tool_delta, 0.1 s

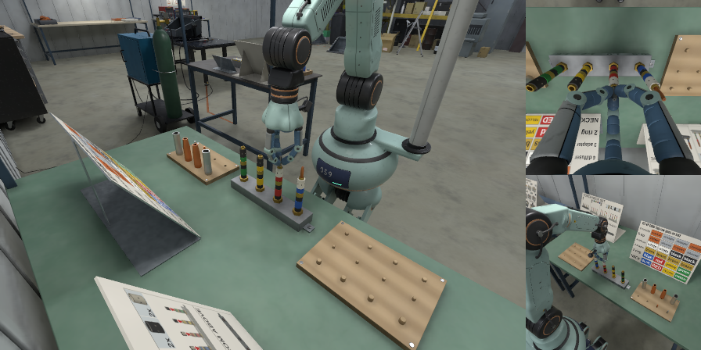R 48 332 565, -1 100 0, 26 0 -96, 3, tips 0 -9 146, 9 5 146, -8 4 147. Base. Camera 496, 1 56 83, 100 -2 0

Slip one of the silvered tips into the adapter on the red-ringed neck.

R500500500500500500497t500503498i495497497m505498497 B500500500
